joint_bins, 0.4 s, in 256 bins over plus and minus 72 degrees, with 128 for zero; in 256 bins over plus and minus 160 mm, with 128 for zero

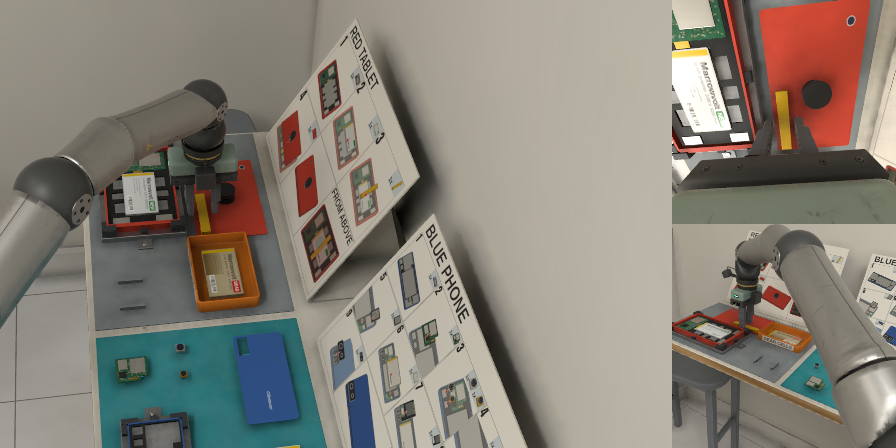R joints 39 62 0 46 0 71 -40, 587 -449 891, 0 0 -100, 1 -100 0, 30. Torso joints 497. Base. Camera -677 -301 2106, 68 -21 -70, -21 -97 9

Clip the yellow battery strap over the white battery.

128 129 128 128 128 128 128 70 128 128 128 128
